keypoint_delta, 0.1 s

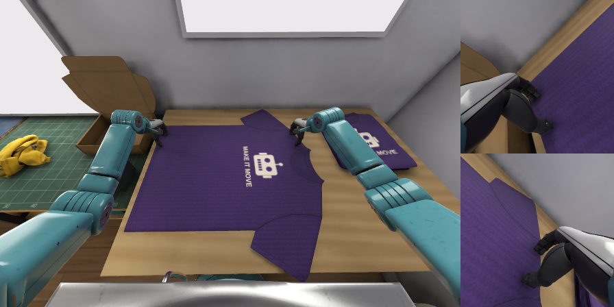R 301 521 499, 0 100 0, -1 0 100, 56, tips 15 11 124, 21 82 126, 4 82 125. L -314 520 492, 0 100 0, 1 0 -100, 56, tips 15 -11 125, 21 -82 126, 4 -82 125. Base. Head 0 52. Camera 536, 0 79 62, 100 0 0

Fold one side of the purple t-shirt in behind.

R500502500500499530500500469t502524496i500485498m500492498 L500503500500499528500500469t502477496i499514497m500509498 B500500500
